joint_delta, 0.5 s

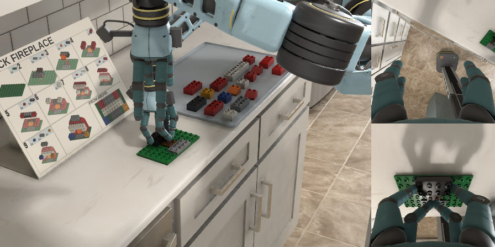R joints 78 26 -108 70 -82 68 -21, 496 -136 948, -16 8 -98, -45 -89 0, 57, tips 18 -35 130, 19 38 131, -19 5 132, -19 -5 132. L joints 125 61 -109 103 109 -98 130, 451 291 1274, 0 0 -100, 0 -100 0, 112, tips 19 66 131, 19 -66 131, -19 -66 131, -19 66 131. Torso joints 872. Base. Camera 315 1206 1726, 8 -87 -48, -100 -8 -1

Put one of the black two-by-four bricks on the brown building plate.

R480485500466500490482485t500527493i500455483m500460469r500539469 L496491499488500502496500 B500500500
